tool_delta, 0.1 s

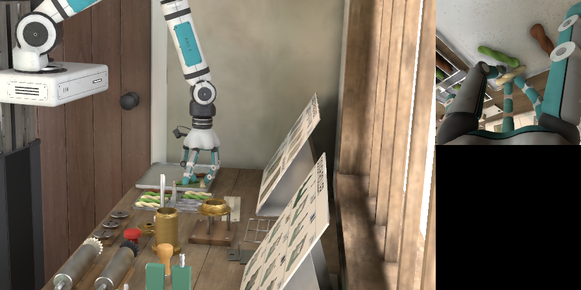R -35 574 1951, 0 100 -3, 100 0 -5, 25, tips 0 -20 147, 111 -36 131, 12 16 146, -12 17 147, -113 -37 129. Base. Camera 1423, 1 24 97, 100 -2 0

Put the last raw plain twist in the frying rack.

R500494500500500500499t500500500i502499498m500500500r500500500l500500500
